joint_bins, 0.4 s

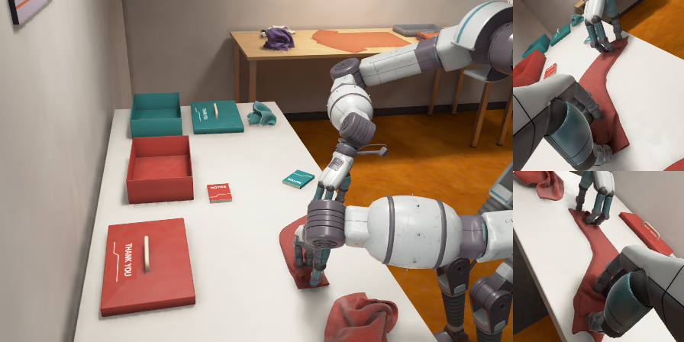R joints 78 49 -76 121 33 -63 51, 629 -82 23, 1 0 -100, 91 42 1, 38, tips 21 29 153, 30 87 154, 6 87 154. L joints 84 32 -60 66 98 -78 -75, 807 153 23, 1 -2 -100, 14 99 -2, 49, tips 22 -23 152, 30 -92 154, 6 -94 154. Torso joints 463. Base. Camera 1248 976 789, -30 -83 -47, -94 33 2

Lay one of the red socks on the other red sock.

129 129 129 130 129 126 128 122 128 124 128 128 136 128 128 136 128 129 129 129 130 128 126 130 97 128 127 128 128 131 129 128 132 129 128 128 128 128
